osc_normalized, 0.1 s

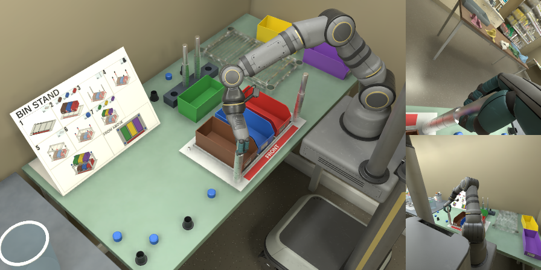R 261 407 170, 1 0 -100, -80 60 -1, 11, tips 12 24 104, 19 49 105, 3 47 105. Base. Camera -198 1104 1146, 44 -51 -74, -75 -66 1

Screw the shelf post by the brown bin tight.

[0.002, 0.000, 0.000, -0.005, -0.002, -0.324, 1.00, 0.000, 0.000, 0.000, 0.000, 0.000, 0.000, 0.000, 0.000, 0.000, 0.000, 0.000, 0.000]
